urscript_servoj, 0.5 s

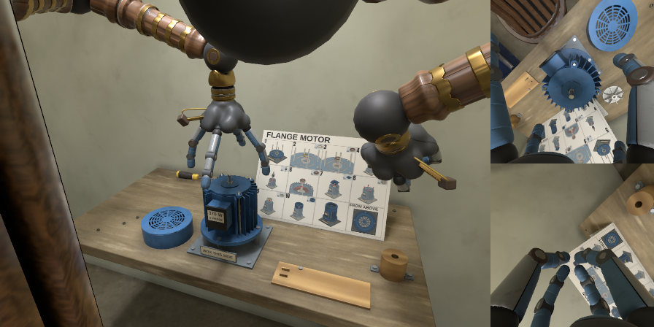R joints 73 104 -130 146 5 -75 11, 580 -412 288, 78 -26 -57, 12 95 -27, 19, tips 0 -19 179, 19 0 178, 0 19 178, -20 0 178. L joints 26 101 -109 120 90 -68 7, 534 16 247, 1 0 -100, -10 99 0, 193, tips 0 106 179, 145 0 157, 0 -106 179, -145 0 158. Torso joints 417. Base. Camera -138 -316 569, 85 35 -39, 37 -93 -2
servoj([1.2722, 1.8088, -2.2727, 2.5443, 0.0797, -1.3152, 0.1934]) # right
rq_move(230) # right
set_thumb([0.000, -0.019, 0.179]) # right
set_index([0.019, 0.000, 0.178]) # right
set_middle([0.000, 0.019, 0.178]) # right
set_ring([-0.020, 0.000, 0.178]) # right
servoj([0.4584, 1.7646, -1.9089, 2.0858, 1.5668, -1.1803, 0.1300]) # left
rq_move(3) # left
set_thumb([0.000, 0.106, 0.179]) # left
set_index([0.145, 0.000, 0.157]) # left
set_middle([0.000, -0.106, 0.179]) # left
set_ring([-0.145, 0.000, 0.158]) # left
set_torso([0.417])
set_base([0.000, 0.000, 0.0000])

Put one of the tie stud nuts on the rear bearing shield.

servoj([1.2729, 1.8131, -2.2686, 2.5467, 0.0846, -1.3145, 0.1933]) # right
servoj([0.6119, 1.8562, -1.9459, 2.3348, 1.2739, -1.1274, 0.1471]) # left
rq_move(51) # left
set_thumb([0.000, 0.091, 0.179]) # left
set_index([0.145, 0.000, 0.158]) # left
set_middle([0.000, -0.084, 0.179]) # left
set_ring([-0.146, 0.000, 0.158]) # left
set_torso([0.415])
set_base([0.000, 0.000, -0.0003])
